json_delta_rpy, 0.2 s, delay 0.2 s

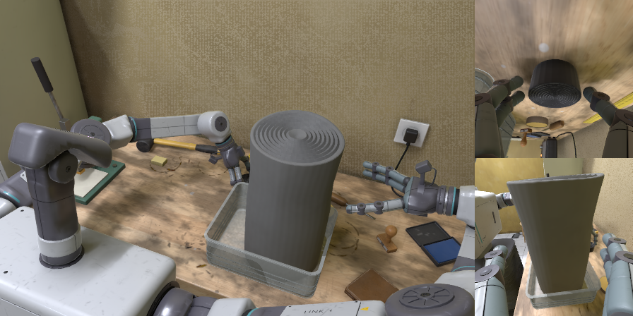R 488 -441 326, 8 98 -20, 100 -9 -1, 126, tips 0 -75 146, 12 75 147, -12 74 147. L 733 -92 34, 7 -48 -88, 99 13 0, 83, tips 0 50 145, 12 -50 147, -12 -50 147. Camera -215 -423 895, 74 29 -61, 38 -93 2

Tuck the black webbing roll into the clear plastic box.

{"left": {"grip": 0.43, "thumb": {"thumb_x": 0.0, "thumb_y": -2.2, "thumb_z": 0.0}, "index": {"index_x": 0.0, "index_y": 8.4, "index_z": 0.0}, "middle": {"middle_x": 0.0, "middle_y": 8.1, "middle_z": 0.0}}}
